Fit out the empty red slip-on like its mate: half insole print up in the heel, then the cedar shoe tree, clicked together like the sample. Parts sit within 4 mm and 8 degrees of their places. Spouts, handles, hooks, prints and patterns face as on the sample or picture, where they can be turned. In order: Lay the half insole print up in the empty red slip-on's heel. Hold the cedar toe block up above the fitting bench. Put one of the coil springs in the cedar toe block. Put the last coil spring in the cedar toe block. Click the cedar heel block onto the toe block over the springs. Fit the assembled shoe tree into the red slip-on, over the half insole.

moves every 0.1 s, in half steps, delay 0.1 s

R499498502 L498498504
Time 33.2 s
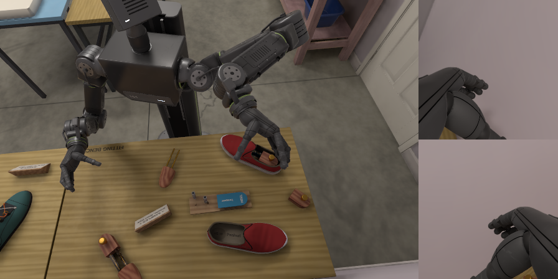C561 R399663314579504439440485422080t513490603i518589604m503590605r489590602l476588586e358720408 L523613300481527405402499519081t513510603i518411604m503411605r489410602l476412586e555611403

R499496502 L498494504
R499488502e500488500 L498486504e500488500
R498476504e499476502 L499474502e500476500
R498460504e501460503 L499460502e501460498
R498446504e500450500 L498446504e500448500
R499434502e500442491 L498434504e498440499
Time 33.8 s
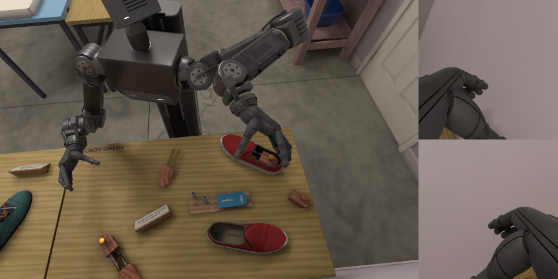C561 R399661314579504439440485422080t513490603i518589604m503590605r489590602l476588586e358717407 L523610300481527405402499519081t513510603i518411604m503411605r489410602l476412586e555608403

R499432502e500440491 L498432504e497438501
R499432502e500440491 L498432504e498438499
R498436504e499440497 L498436504e500440500
R498438504e500440500 L498438504e500440500
R498440504e500440500 L498438504e501440498
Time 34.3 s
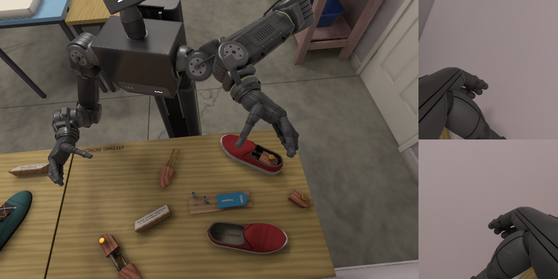C561 R399648314579504439440485422080t513490603i518589604m503590605r489590602l476588586e358705406 L523597300481527406402499519081t513510603i518411604m503411605r489410602l476412586e555597403

R499440502e500442500 L499438502e501440498
R499440502e500442500 L499438502e501440498
R499440502e500442500 L499440502e500440500
R498440504e500442500 L498440504e500442500
R498442504e500442500 L498440504e500442500
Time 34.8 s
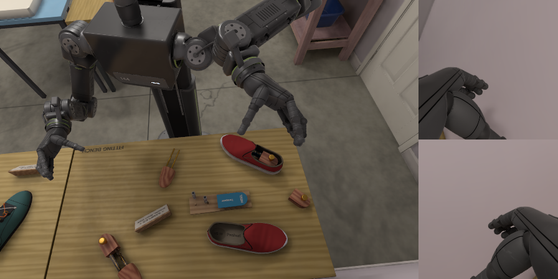C561 R399636314579504439440485422080t513490603i518589604m503590605r489590602l476588586e358694406 L524585300481527406402499519081t513510603i518411604m503411605r489410602l476412586e555585403

R498442504e499444502 L498442504e501444498
R498444504e499442502 L498442504e501442498
R499442502e500442500 L498442504e501442498
R499442502e500442500 L498440504e500442500
R499442502e502442501 L498442504e500442500
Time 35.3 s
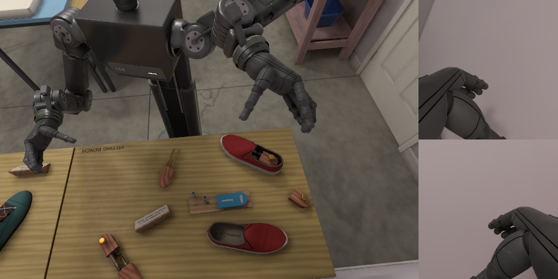C561 R399625314579504439440485422080t513490603i518589604m503590605r489590602l476588586e358682406 L524574300481527406402499519081t513510603i518411604m503411605r489410602l476412586e555574403

R498450504e501444507 L498448504e501444498
R498460504e501452512 L498460504e504452497
R498476504e499468511 Le504468497
L496488503
hold
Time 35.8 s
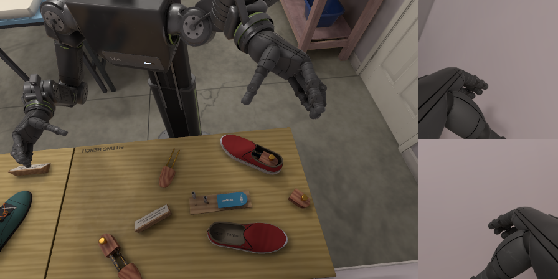C561 R399616314579504439440485422080t513490603i518589604m503590605r489590602l476588586e358672407 L524565300481527405402499519081t513510603i518411604m503411605r489410602l476412586e555564403

hold
hold
hold
hold
B498502496
B493506487
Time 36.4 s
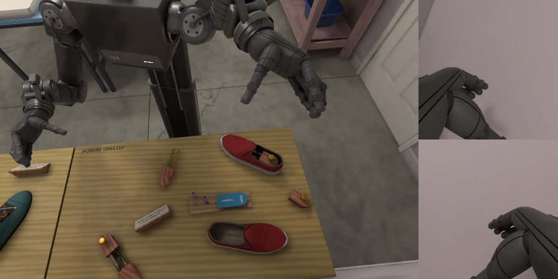C561 R399615314579504439440485422080t513490603i518589604m503590605r489590602l476588586e358672408 L523565300481527406402499519081t513510603i518411604m503411605r489410602l476412586e555563403

B487512474
B481518462
B475523450
R505496504 L508498506 B470528441
B467533432
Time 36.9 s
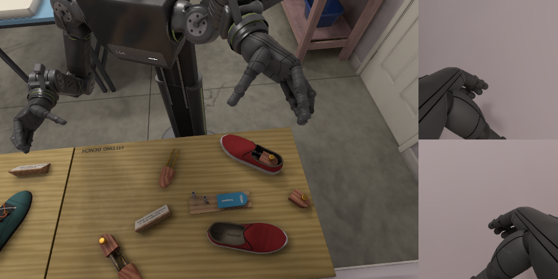C561 R395615324572504431432485428080t513490603i518589604m503590605r489590602l476588586e365672422 L517565298471527408404499529081t513510603i518411604m503411605r489410602l476412586e561563397

B464536426
B462538421
B461539418
B460540417
B461539419
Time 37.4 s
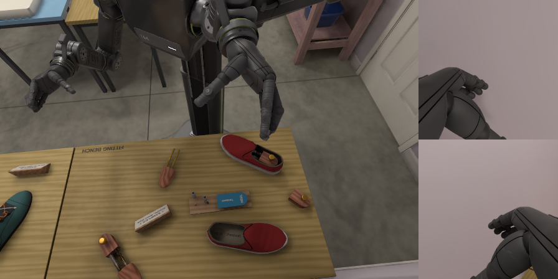C561 R392615353551504414416485449080t513490603i518589604m503590605r489590602l476588586e388671455 L504564295448527419416499553081t513510603i518411604m503411605r489410602l476412586e571563379

B463538423
B466535429
B468531436
B473526445
B478521455
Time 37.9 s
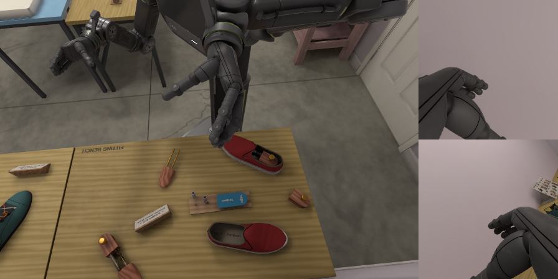C561 R398615381527504404405484473080t513490603i518589604m503590605r489590602l476588586e420671480 L491565296428526435433499574081t513510603i518411604m503411605r489410602l476412586e577563359

B484515467
B489509479
hold
hold
hold
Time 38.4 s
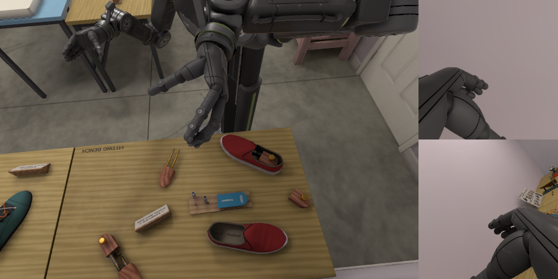C561 R402615392516504401403484483080t513490603i518589604m503590605r489590602l476588586e435671489 L485565297422526443441499581081t513510603i518411604m503411605r489410602l476412586e577563351

hold
hold
hold
hold
hold
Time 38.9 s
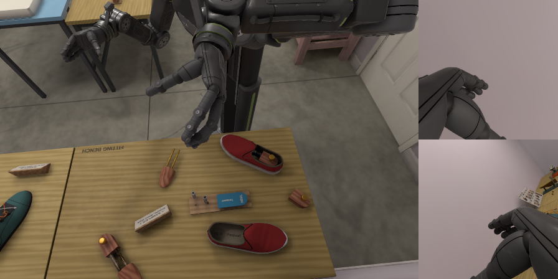C561 R401615391517504401403485483080t513490603i518589604m503590605r489590602l476588586e434671488 L484565297422527443441499581081t513510603i518411604m503411605r489410602l476412586e577563351

hold
hold
Li499500500m500507500r500502500
Li497500500m500525495r500521501l501508504
Li496500500m501544478r501546487l503534504
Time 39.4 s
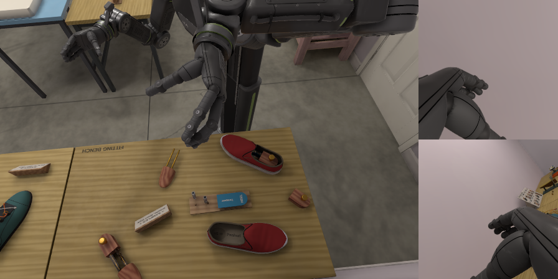C561 R401615391517504401403485483080t513490603i518589604m503590605r489590602l476588586e435671488 L484565297422527443441499581081t513510603i518411604m503412605r489410602l476412586e577563351

Li496500500m502542461r502549465l506552486
Lm501524465r502531455l505542464
Ll503519464
Ll500502478
Lm500501498r500500496
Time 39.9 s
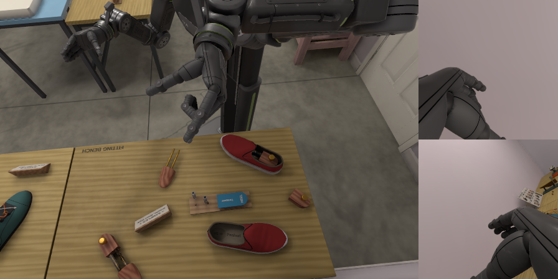C561 R401615391517504401403485483080t513490603i518589604m503590605r489590602l476588586e435671488 L484565297422527443441499581061t513511603i513411604m505463565r492466559l482468558e577563351

hold
Rr500498500
Ri501500500m501500500r500479500l501492504
Ri502500500r501454487l503466504
Rm502500500r502451465l506448486
